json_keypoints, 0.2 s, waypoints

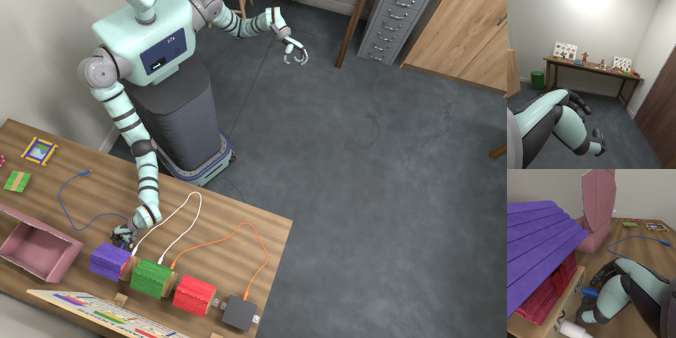R 496 -554 33, 37 -58 -73, -89 -44 -10, 13, tips 14 20 90, 15 54 92, 5 37 55. L 420 377 201, 60 -60 -53, -71 -71 1, 17, tips 14 -19 90, 14 -60 92, 5 -37 63. Base. Camera 948 -325 1210, -28 26 -92, 67 74 0
{"right": {"points": [451.7, -484.8, 120.9, 510.6, -546.9, 35.2, 481.1, -561.3, 31.7], "thumb": [14.1, 19.8, 90.2], "index": [14.7, 53.6, 92.1], "middle": [5.3, 37.2, 55.5]}, "left": {"points": [347.8, 449.2, 264.4, 406.5, 363.8, 201.2, 432.7, 390.0, 201.0], "thumb": [14.0, -18.8, 90.4], "index": [13.9, -59.8, 91.6], "middle": [4.9, -37.0, 62.9]}, "base": [0.0, 0.0, 0.000]}

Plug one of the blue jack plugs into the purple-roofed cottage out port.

{"right": {"points": [451.9, -484.8, 120.7, 509.5, -547.6, 34.9, 482.7, -560.7, 31.7], "thumb": [14.2, 23.6, 90.2], "index": [14.4, 54.8, 92.0], "middle": [5.3, 36.7, 60.9]}, "left": {"points": [348.1, 449.1, 264.4, 406.7, 363.6, 201.1, 433.1, 390.0, 200.9], "thumb": [14.0, -18.1, 90.6], "index": [14.0, -59.9, 91.4], "middle": [5.4, -36.9, 63.6]}, "base": [-0.1, 0.2, 0.000]}
